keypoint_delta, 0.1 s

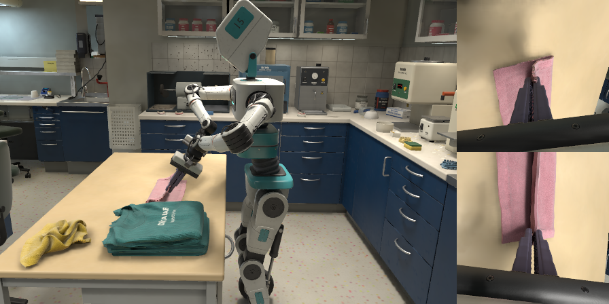R -231 573 1767, -55 81 -20, -83 -54 13, 6. L -242 577 1513, -55 82 18, -84 -54 -11, 3. Base. Camera 1442, 0 26 97, 100 -2 0

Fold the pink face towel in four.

R515514499496500502490493504 L514514500497496498489493497 B500500500
